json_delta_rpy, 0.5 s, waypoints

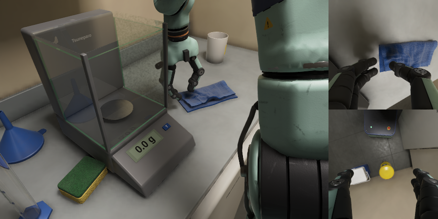R 571 75 177, 0 0 -100, 0 100 0, 152, tips 0 -92 177, 15 90 178, -15 90 178. L 206 670 63, 14 -1 -99, 98 -11 14, 30, tips 0 27 177, 15 -26 178, -15 -26 178. Camera -151 184 444, 40 68 -61, 86 -51 -2

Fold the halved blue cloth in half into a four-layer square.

{"right": {"position": {"x": -0.1, "y": 0.2, "z": 0.0}}, "left": {"position": {"x": 1.2, "y": -1.8, "z": -39.4}, "rotation": {"roll": 0.0, "pitch": 0.0, "yaw": 1.2}, "thumb": {"thumb_x": 0.0, "thumb_y": 0.8, "thumb_z": 0.5}, "index": {"index_x": 0.0, "index_y": -0.1, "index_z": -0.1}, "middle": {"middle_x": 0.0, "middle_y": -0.5, "middle_z": -0.2}}}
